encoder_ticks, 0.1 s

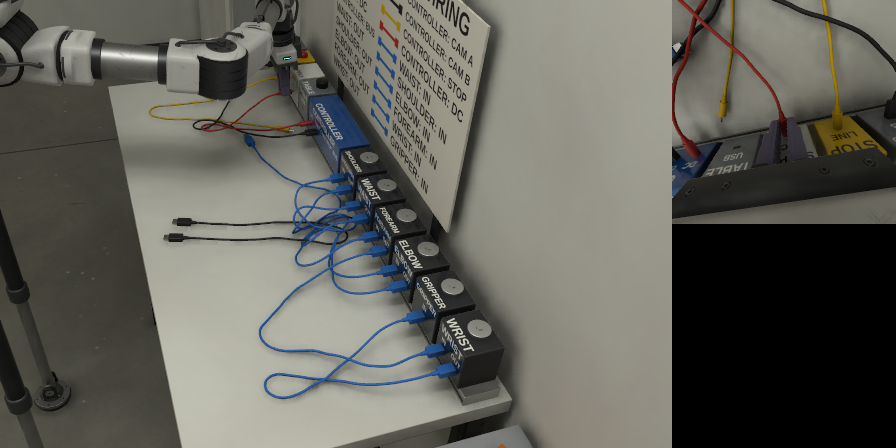R joints 22 86 -91 88 80 -86 65, 788 213 856, 10 1 -99, -1 100 0, 11. Torso joints 639. Base. Camera 382 -1231 1696, 28 72 -64, 95 -32 6
2298,3022,1009,3045,2964,1071,2793,11,639,0,0,2048

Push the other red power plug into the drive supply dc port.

2298,3024,1008,3046,2962,1068,2794,31,639,0,0,2048
